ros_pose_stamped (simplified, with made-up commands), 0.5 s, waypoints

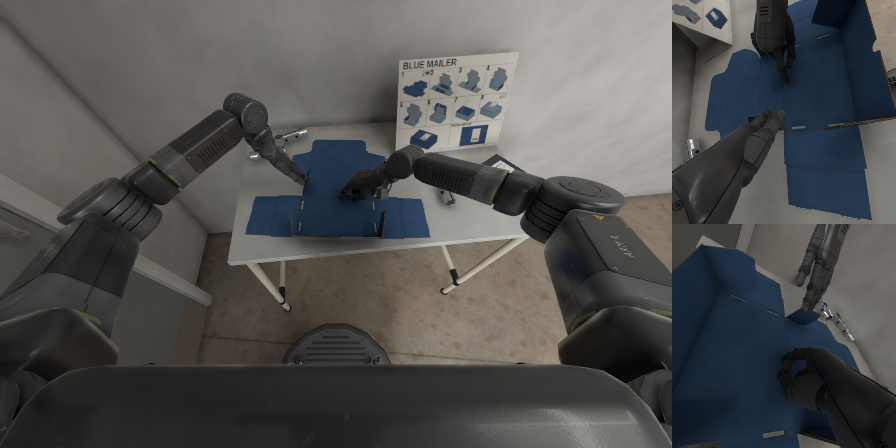R 538 -77 13, -1 -2 -100, 46 89 -2, 0, tips 33 78 95, 29 108 123, 6 40 64, -10 38 59, -22 37 54. L 536 180 88, -22 38 -90, -46 77 44, 31, tips 56 -104 74, 34 -149 89, 2 -150 105, -18 -144 98, -40 -122 85. Base. Head 0 55. Camera 82 -1 588, 54 0 -84, 0 -100 0
right_pose: {position: {x: 0.5378, y: -0.0766, z: 0.0133}, orientation: {x: -0.239, y: -0.971, z: 0.010, w: 0.003}}
right_gripper: {position: 0.0000}
right_thumb: {thumb_x: 0.0332, thumb_y: 0.0783, thumb_z: 0.0945}
right_index: {index_x: 0.0286, index_y: 0.1075, index_z: 0.1225}
right_middle: {middle_x: 0.0056, middle_y: 0.0398, middle_z: 0.0645}
right_ring: {ring_x: -0.0101, ring_y: 0.0375, ring_z: 0.0589}
right_little: {little_x: -0.0220, little_y: 0.0372, little_z: 0.0540}
left_pose: {position: {x: 0.5365, y: 0.1801, z: 0.0884}, orientation: {x: 0.256, y: -0.940, z: -0.220, w: 0.056}}
left_gripper: {position: 0.0306}
left_thumb: {thumb_x: 0.0558, thumb_y: -0.1041, thumb_z: 0.0741}
left_index: {index_x: 0.0335, index_y: -0.1489, index_z: 0.0890}
left_middle: {middle_x: 0.0023, middle_y: -0.1504, middle_z: 0.1052}
left_ring: {ring_x: -0.0177, ring_y: -0.1444, ring_z: 0.0978}
left_little: {little_x: -0.0395, little_y: -0.1223, little_z: 0.0851}
base: {forward: 0.0000, left: 0.0000, turn_left: 0.000}
head: {pan: -0.001, tilt: 0.959}

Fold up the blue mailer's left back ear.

right_pose: {position: {x: 0.5365, y: -0.0772, z: 0.0055}, orientation: {x: -0.238, y: -0.971, z: 0.025, w: 0.006}}
right_thumb: {thumb_x: 0.0331, thumb_y: 0.0789, thumb_z: 0.0941}
right_index: {index_x: 0.0294, index_y: 0.1096, index_z: 0.1216}
right_middle: {middle_x: 0.0058, middle_y: 0.0395, middle_z: 0.0646}
right_ring: {ring_x: -0.0101, ring_y: 0.0377, ring_z: 0.0587}
right_little: {little_x: -0.0217, little_y: 0.0370, little_z: 0.0547}
left_pose: {position: {x: 0.5364, y: 0.1500, z: 0.0541}, orientation: {x: 0.252, y: -0.937, z: -0.234, w: 0.063}}
left_gripper: {position: 0.0330}
left_thumb: {thumb_x: 0.0557, thumb_y: -0.1044, thumb_z: 0.0742}
left_index: {index_x: 0.0264, index_y: -0.1430, index_z: 0.0972}
left_middle: {middle_x: 0.0121, middle_y: -0.1609, middle_z: 0.0905}
left_ring: {ring_x: -0.0177, ring_y: -0.1442, ring_z: 0.0979}
base: {forward: 0.0001, left: 0.0001, turn_left: 0.000}
